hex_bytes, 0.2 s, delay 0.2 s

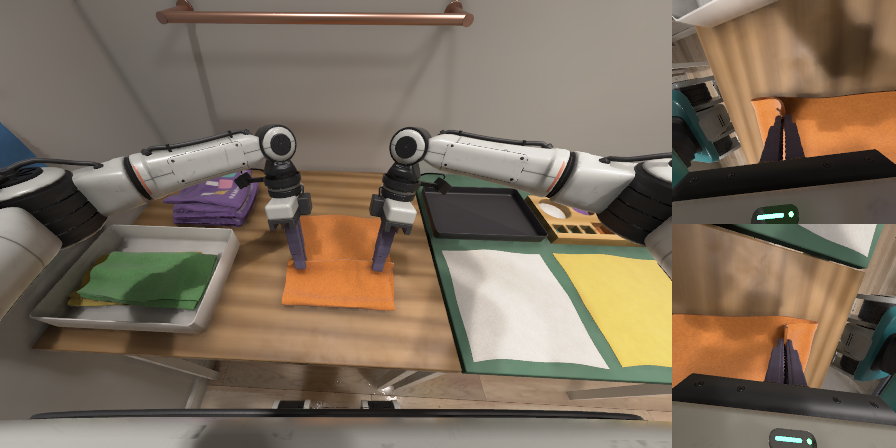R 94 451 261, -14 92 -37, -4 -38 -92, 3. L -81 451 267, 10 92 -38, 5 38 92, 5. Base. Head 0 50. Camera 1279, 0 77 64, 100 0 0

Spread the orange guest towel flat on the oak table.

81079182E7B180280BFFF80B87C82A83E8017FDF24800800800800800
